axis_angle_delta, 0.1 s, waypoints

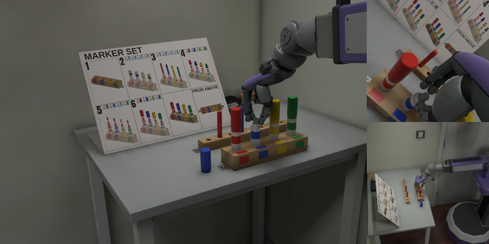R 667 -18 111, 0 1 -100, 98 17 0, 21, tips 15 30 121, 23 66 123, 6 67 123, -9 31 78, -18 32 69. Base. Camera -84 504 425, 87 -38 -33, -41 -91 -5

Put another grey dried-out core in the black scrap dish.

position: 0.0 0.0 -0.2; rotation: -0.95 0.29 -0.12 0.1; gripper: 2.2; thumb: 0.0 -0.1 0.0; index: 0.0 0.0 0.0; middle: 0.0 0.0 0.1; ring: 0.0 0.0 0.1; little: 0.1 0.0 0.1
base: 0.0 0.0 0.0
